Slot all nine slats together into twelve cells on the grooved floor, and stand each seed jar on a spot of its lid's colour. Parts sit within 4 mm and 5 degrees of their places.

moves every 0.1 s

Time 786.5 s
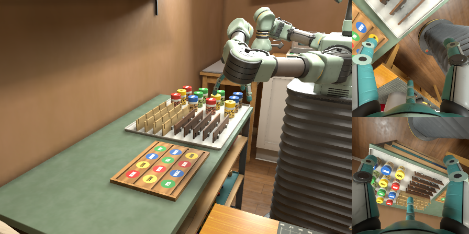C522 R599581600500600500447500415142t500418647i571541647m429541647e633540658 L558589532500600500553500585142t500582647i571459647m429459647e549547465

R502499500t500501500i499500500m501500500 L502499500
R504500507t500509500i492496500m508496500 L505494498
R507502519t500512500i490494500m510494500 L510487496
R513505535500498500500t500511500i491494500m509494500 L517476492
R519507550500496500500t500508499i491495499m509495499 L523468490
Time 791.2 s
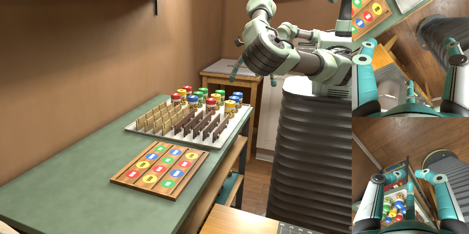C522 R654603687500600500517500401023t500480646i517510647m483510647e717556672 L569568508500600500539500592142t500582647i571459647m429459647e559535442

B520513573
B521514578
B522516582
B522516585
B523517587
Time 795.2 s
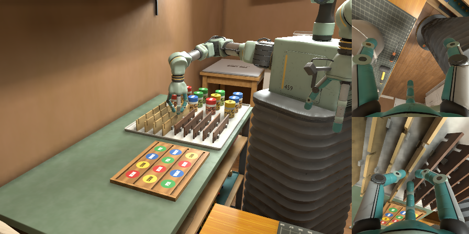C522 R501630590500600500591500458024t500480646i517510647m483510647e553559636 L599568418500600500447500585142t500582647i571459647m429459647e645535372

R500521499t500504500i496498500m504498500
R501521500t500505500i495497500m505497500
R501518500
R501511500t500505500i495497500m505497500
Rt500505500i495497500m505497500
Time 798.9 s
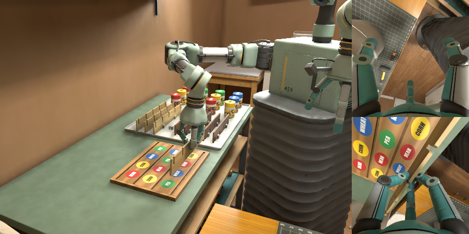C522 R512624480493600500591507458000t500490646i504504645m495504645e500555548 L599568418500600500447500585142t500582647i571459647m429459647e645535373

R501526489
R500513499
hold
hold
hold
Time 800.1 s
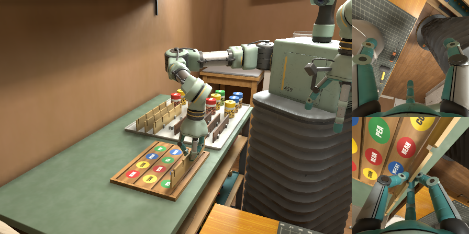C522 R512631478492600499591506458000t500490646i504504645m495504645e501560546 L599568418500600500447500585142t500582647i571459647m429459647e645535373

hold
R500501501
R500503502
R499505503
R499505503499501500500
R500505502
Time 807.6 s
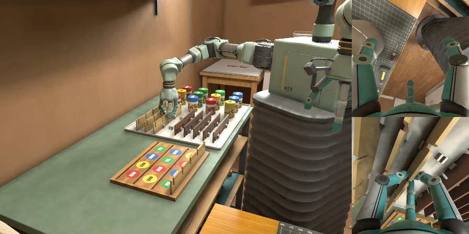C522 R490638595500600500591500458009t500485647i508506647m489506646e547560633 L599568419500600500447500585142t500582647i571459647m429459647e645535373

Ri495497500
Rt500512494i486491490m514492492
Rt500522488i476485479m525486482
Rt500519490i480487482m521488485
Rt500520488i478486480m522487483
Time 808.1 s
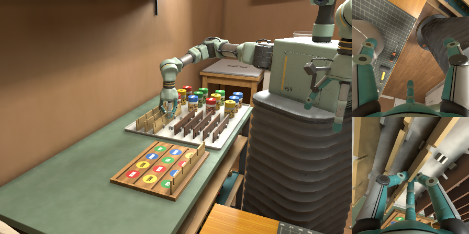C522 R490638595500600500591500458001t500488646i503504645m493504644e547560633 L599568419500600500447500585142t500582647i571459647m429459647e645535373

R502496500t500522486i476484477m524486480
R502486500i475484476m525486479
R502473498t500523486m525485479
R501456490t500523485i474483474m526485478
R502445478i473483474m526485477
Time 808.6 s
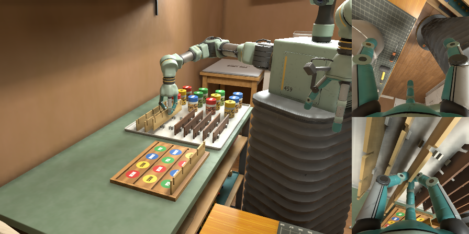C522 R490633594500600500591500458000t500489645i503504645m493504644e548559634 L599568419500600500447500585142t500582647i571459647m429459647e645535373

R503451457t500526482i471481469m529483473
R504466439t500528480i468480465m532482469
R504483426500500501500
R505492422500500502500
R506497421e453490458
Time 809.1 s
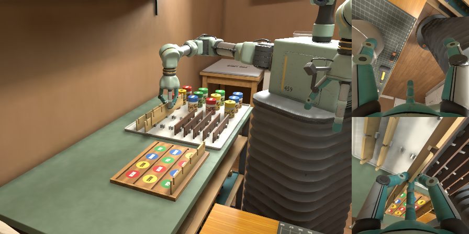C522 R491617568498600500591502458000t500489645i503504645m494504644e534556625 L599568418500600500447500585142t500582647i571459647m429459647e645535373

R506498421499500502500e452488453
R506498422499500502500
R505498422499500502500
R506499421499500502500
R506499421499500502500
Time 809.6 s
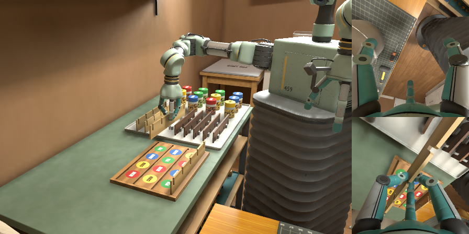C522 R493617537496600500591504458000t500489645i503504645m494504644e514552601 L599568418500600500447500585142t500582647i571459647m429459647e645535373

R505498421499500503500
R505499422e472497427
R505502422499500502500
R505508426
R505521439
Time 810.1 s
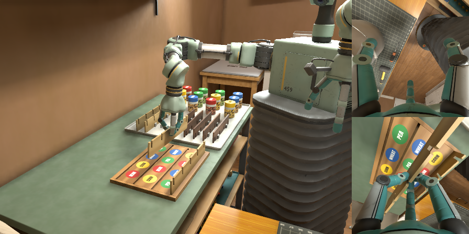C522 R495618498493600499591506458000t500489645i503504645m493504644e502551568 L599568418500600500447500585142t500582647i571459647m429459647e645535373

R504532455
R502533476
R501524490
R500512499
hold
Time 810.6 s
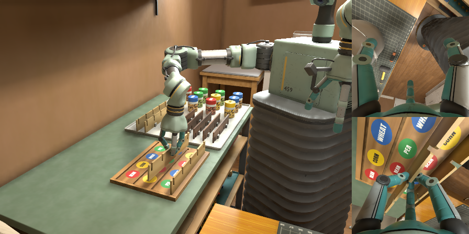C522 R496630486493600499591506458000t500489645i503504645m493504644e500559556 L599568418500600500447500585142t500582647i571459647m429459647e645535373

hold
hold
hold
hold
R501499502
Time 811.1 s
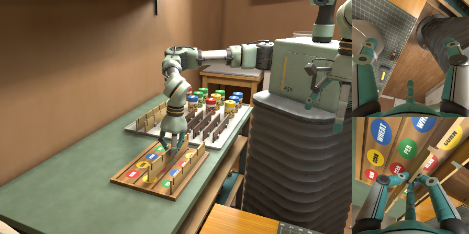C522 R495631486492600499591506458000t500489645i503504645m493504644e500559556 L599568418500600500447500585142t500582647i571459647m429459647e645535373

hold
hold
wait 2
R501501501500499500500
R502503501499498499500
R503505501
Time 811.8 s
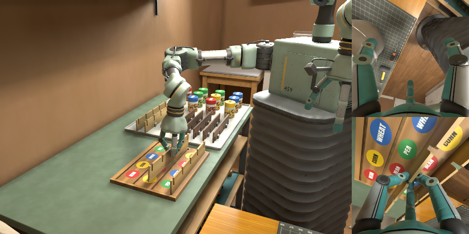C522 R496631486493600499591506459000t500489645i503504645m493504644e500560556 L599568418500600500447500585142t500582647i571459647m429459647e645535373

R503505501499498499500
R503505500
R502504500
R502504500
R502503501
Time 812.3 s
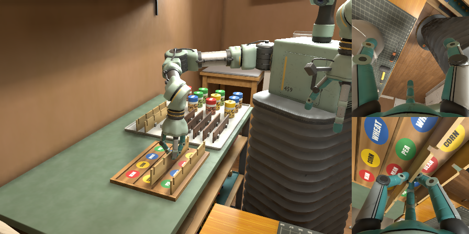C522 R496634486494600498592505461000t500489645i503504645m493504644e500562556 L599568418500600500447500585142t500582647i571459647m429459647e645535373

R502502501
R501500501500501499500
R501500501500502500500
R501500501500502500500
R501501501
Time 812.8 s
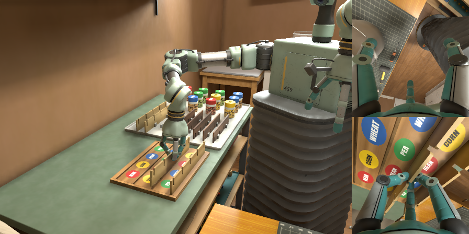C522 R497635486494600498591505459000t500489645i503504645m494504644e500562556 L599568418500600500447500585142t500582647i571459647m429459647e645535373

R501501502
R501502502500499500500
R501503502
R501503502500498500500
R501504502
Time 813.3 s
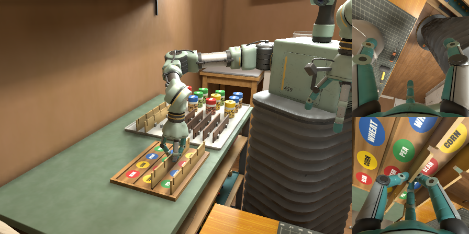C522 R497637486494600498592505460000t500489645i503504645m494504644e501563556 L599568418500600500447500585142t500582647i571459647m429459647e645535373

R500503502
R500503501t500526482i469480467m530482471
Rt500514493i483489487m516490489
Rt500499500i500499500m500499500
R501499502t500498500i501501500m499501500
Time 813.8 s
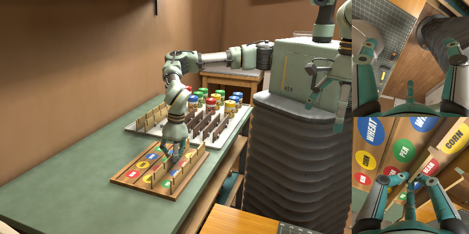C522 R497638486494600498592505461001t500488645i504504646m493504644e501564556 L599568418500600500447500585142t500582647i571459647m429459647e645535373

Ri501501500m499501500
Rt500500499
hold
hold
R501497501
R501487501t500494500i510504500m495503500
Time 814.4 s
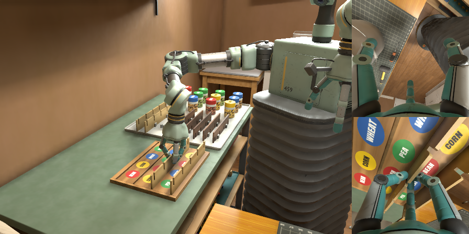C522 R497638486494600498592505461006t500486645i505506646m491506645e501564556 L599568418500600500447500585142t500582647i571459647m429459647e645535373

R500474503t500492501i511504500m493503501
R498458511t500491501i511504500m493503501
R497451524t500498502i506502501m495502502
R494460545t500501501
R492476564500500499500
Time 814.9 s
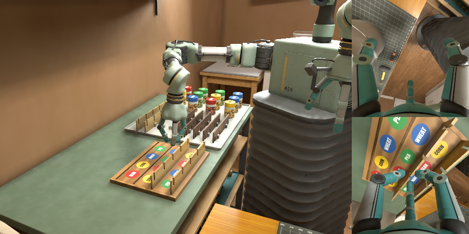C522 R495621496494600498592505461024t500479647i517510647m483509647e501555565 L599568418500600501447500585142t500582647i571459647m429459647e645535373

R489491576500501498500m499501500
R488497579501501498500
R488499579501501498500
R489499578
R490499578501500498500
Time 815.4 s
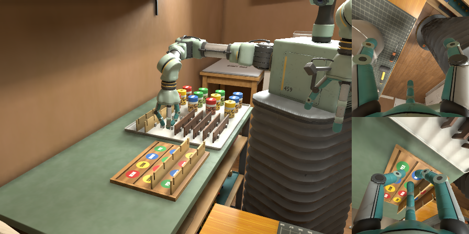C522 R490620531496600498591503460024t500480647i517510647m483510646e511554596 L599568418500600500447500585142t500582647i571459647m429459647e645535373

R490499578
R489499578501501498500
R489499578
R489499578501501499500
R489499578501501499500
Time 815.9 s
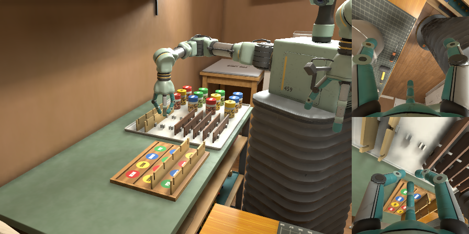C522 R485621566499600499591500459024t500480647i517510647m483510646e528555619 L599568418500600500447500585142t500582647i571459647m429459647e645535373

R489499578
R490501576501501499500
R491506569
R492512558
R495516539
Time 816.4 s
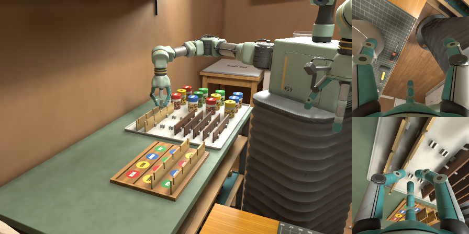C522 R480624597500600499591499458024t500480647i517510647m483510646e542557630 L599568419500600500447500585142t500582647i571459647m429459647e645535373

R498515520
R501509507
R501503501
hold
hold
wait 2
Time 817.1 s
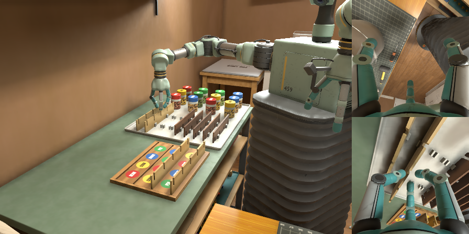C522 R480627600500600500591500458024t500480647i517510647m483510646e543558631 L599568419500600500447500585142t500582647i571459647m429459647e645535373

hold
R501498499
R502498498
hold
hold
R501498500
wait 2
R501505500
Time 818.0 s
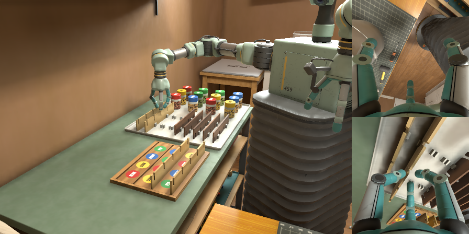C522 R480627600500600500591500458024t500480647i517510647m483510646e543558631 L599568419500600500447500585142t500582647i571459647m429459647e645535373

R501512500
R501519501
R501521500t500505500i496498500m503498500
R501520500i496497500m504498500
R502518500t500505500i495497500m504498500
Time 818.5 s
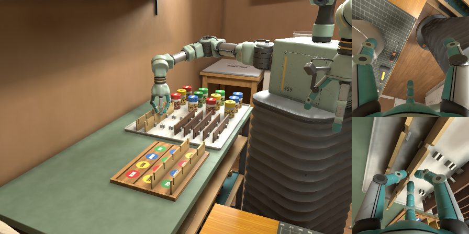C522 R480634600500600500591500458021t500482647i516509647m484509647e541558630 L599568419500600500447500585142t500582647i571459647m429459647e645535373

R501510500t500505500i495497500m504498500
R502504500t500505500i495497500m504497500
Rt500505500i495497500m504497500
Rt500501500i495497500m504497500
Ri494496499m500500499
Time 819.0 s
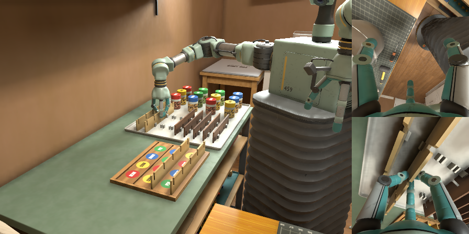C522 R480638600500600500591500458008t500488648i509506648m489506647e541558629 L599568419500600500447500585142t500582647i571459647m429459647e645535373

Rt500503498i497498498m502499499
Rt500516492i485490489m516491490
Rt500527483i472482474m529483476
Rt500533476i466478463m535479466
hold
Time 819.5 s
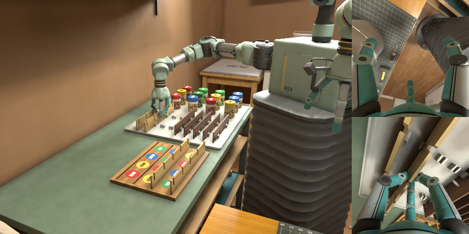C522 R480639600500600500591500458000t500490646i504505645m494505644e541558629 L599568419500600500447500585142t500582647i571459647m429459647e645535373

hold
hold
R501486499
R501473498
R501455490
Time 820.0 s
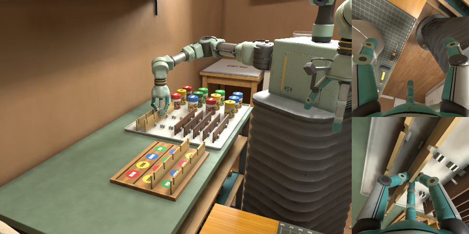C522 R480635600500600500591500458000t500490646i504505645m495505644e541558630 L599568419500600500447500585142t500582647i571459647m429459647e645535373

R502446479
R501450458
R501465441500499501500
R500482427
R501492423500500502500
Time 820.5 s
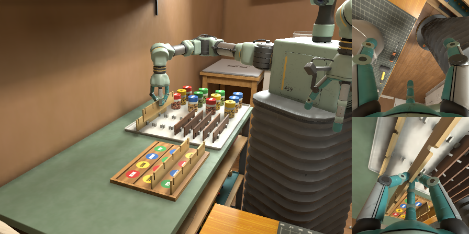C522 R480618581499600500591501458000t500491646i504505645m495505644e535556625 L599568418500600500447500585142t500582647i571459647m429459647e645535373

R502497422e460496464 Le500500500
R502498423499500502500
R502498423499500502500
R502498422499500503500
R502498422
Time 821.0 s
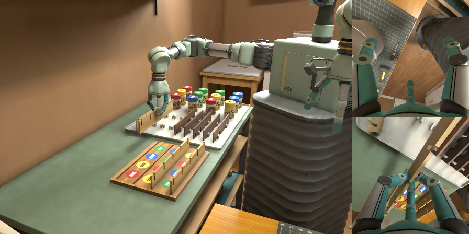C522 R480617550496600500591503458000t500491646i504505645m495505644e518555607 L599568418500600500447500585142t500582647i571459647m429459647e645535373

R502498422499500503500
R501498422
R502499423499500502500
R502503424
R502509427
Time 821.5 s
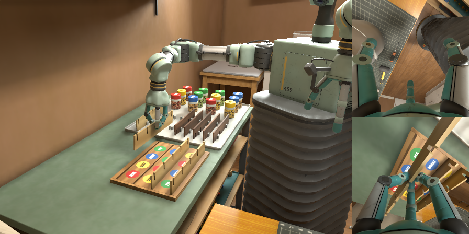C522 R480618512493600499591506458000t500491646i504505645m495505644e504556580 L599568418500600500447500585142t500582647i571459647m429459647e645535373

R501522440
R501532456
R501532477
R501523491
R501511499
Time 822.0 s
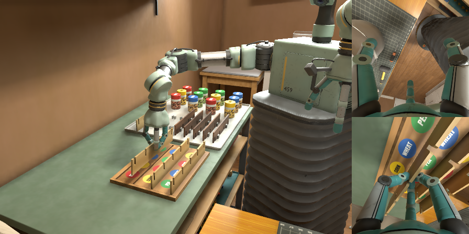C522 R480629493493600499591506458000t500491646i504505645m495505644e501563562 L599568418500600500447500585142t500582647i571459647m429459647e645535373

hold
R501500501500500501500
hold
hold
hold
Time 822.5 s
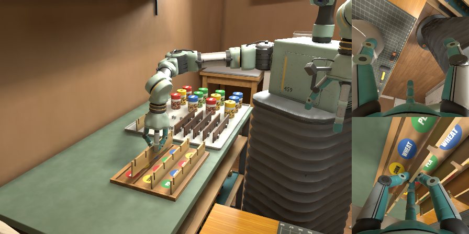C522 R480631493492600499591507458000t500491646i504505645m495505644e501564562 L599568418500600500447500585142t500582647i571459647m429459647e645535373

R501500501
R502503500
R502505500
R502505500
R502505500
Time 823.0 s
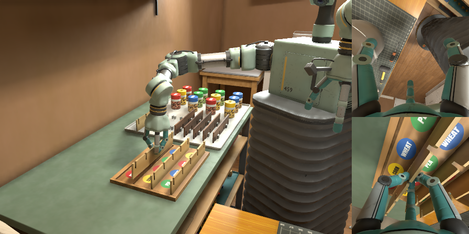C522 R480633493492600499591507458000t500491646i504505645m495505644e501565562 L599568418500600500447500585142t500582647i571459647m429459647e645535373

R502505500
R502504500500500499500e500501497
R502502501e500500498
R501501501500501500500e500500498
R501500500499502500500e500501498
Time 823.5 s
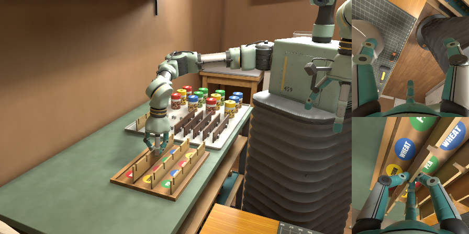C522 R481635493493600499590506457000t500491646i504505645m495505644e501566561 L599568418500600500447500585142t500582647i571459647m429459647e645535373

R501500500499503500500
R501500501t500530478
R502501502500501500500
R502501502
R502502502500499500500
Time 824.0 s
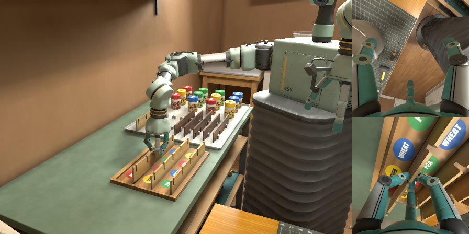C522 R481636493493600499589506456000t500491645i504505645m495505644e501566562 L599568418500600500447500585142t500582647i571459647m429459647e645535373

R501503502500498500500
R501504502
R501504501
R501503501
R500502500t500524484i473482475m525483477
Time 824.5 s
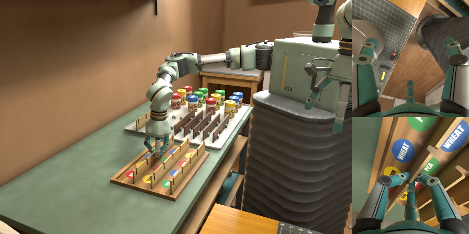C522 R481638493493600499590506457000t500491645i504505645m495505644e501567562 L599568418500600500447500585142t500582647i571459647m429459647e645535373

Rt500509496i490493494m510494494
R501499500500499500500t500499500i501500500m499500500
Rt500498500i502501500m498501500
Rt500497499i502501499m498501499
Ri501501499m499501499
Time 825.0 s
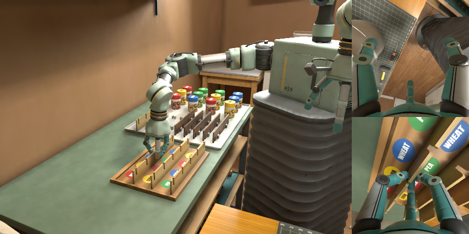C522 R481638493493600499591506458006t500487646i507507645m492507644e501567562 L599568418500600500447500585142t500582647i571459647m429459647e645535373

R501499501
hold
hold
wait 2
R500499502
hold
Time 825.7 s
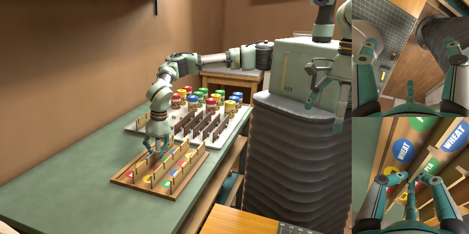C522 R481638493493600499591506458007t500486645i507507645m492507644e501567562 L599568418500600500447500585142t500582647i571459647m429459647e645535373

hold
Rt500501500
hold
hold
R501487501t500494501i508503501m494502502
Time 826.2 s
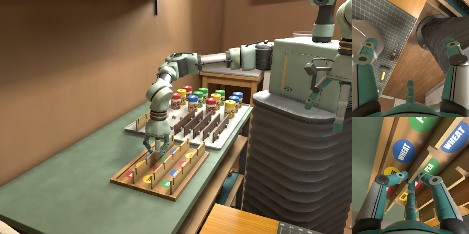C522 R481638493493600499591506458007t500487645i507507645m492508644e501567562 L599568418500600500447500585142t500582647i571459647m429459647e645535373

R501474503t500493501i511503501m493502502
R500458511i509503501m493502502
R499452524i505501501m495501501
R496460544
R494475562500500499500
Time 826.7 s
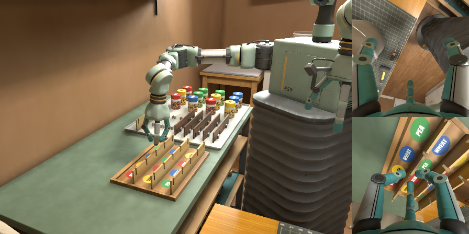C522 R480622500493600498591506458023t500480646i517510647m484510646e502558570 L599568418500600500447500585142t500582647i571459647m429459647e645535373

R493490574
R492496578501500498500
R492499578501500498500
R493499577501500498500
R493499577501500498500
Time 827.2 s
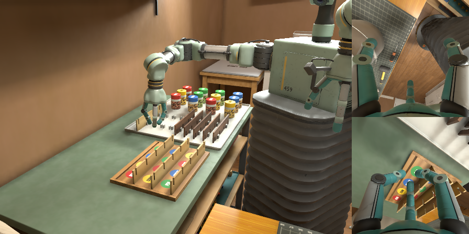C522 R476620534495600499591504458024t500480646i518510647m483510646e511556597 L599568418500600500447500585142t500582647i571459647m429459647e645535373

R493499577501500498500
R493499577501500498500
R493499577501500498500
R493498577501500498500
R493498577
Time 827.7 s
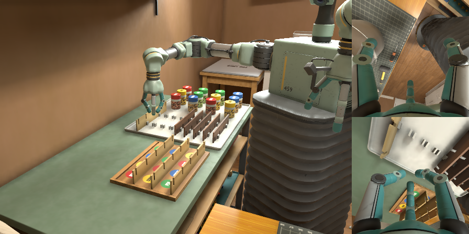C522 R473620565498600499591501458024t500480646i518510647m483510646e526556617 L599568418500600500447500585142t500582647i571459647m429459647e645535373

R493499577500500499500
R493501575
R494507568
R495513556501500500500
R497516537
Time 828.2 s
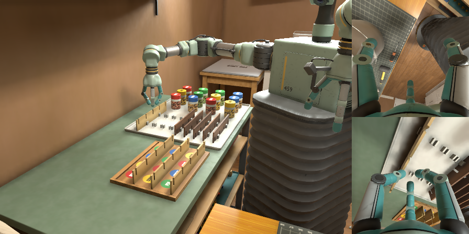C522 R470623600500600499591500458024t500480646i518510647m483510646e536557626 L599568419500600500447500585142t500582647i571459647m429459647e645535373

R499514519
R501508506
R502503501
hold
hold
